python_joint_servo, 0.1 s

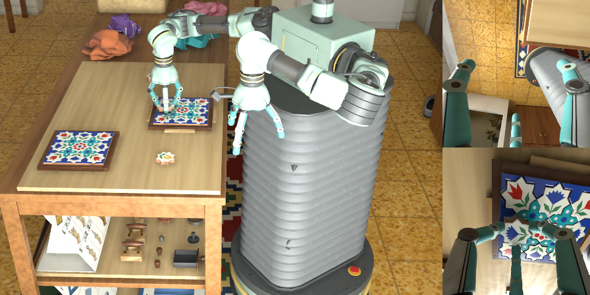R joints 58 67 -53 125 -142 128 65, 378 -343 57, 0 0 -100, -54 84 0, 47, tips 0 -30 147, 27 16 146, -28 16 146. L joints 108 43 -85 113 -114 125 -60, 425 190 225, 0 0 -100, 0 -100 0, 142, tips 0 82 147, 71 -41 147, -71 -41 147. Torso joints 266. Base. Camera 1222 1220 1018, -48 -69 -54, -83 56 1
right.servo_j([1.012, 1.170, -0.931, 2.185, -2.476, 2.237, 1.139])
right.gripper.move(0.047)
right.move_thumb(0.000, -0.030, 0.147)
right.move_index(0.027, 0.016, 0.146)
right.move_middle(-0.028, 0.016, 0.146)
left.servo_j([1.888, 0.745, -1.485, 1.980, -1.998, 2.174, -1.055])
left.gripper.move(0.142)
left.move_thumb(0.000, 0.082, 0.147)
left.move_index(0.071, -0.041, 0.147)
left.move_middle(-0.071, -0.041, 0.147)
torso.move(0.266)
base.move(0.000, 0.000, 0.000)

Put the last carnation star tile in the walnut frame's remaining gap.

right.servo_j([1.009, 1.171, -0.930, 2.182, -2.475, 2.233, 1.136])
right.gripper.move(0.032)
right.move_thumb(0.000, -0.022, 0.144)
right.move_index(0.023, 0.011, 0.145)
right.move_middle(-0.023, 0.009, 0.144)
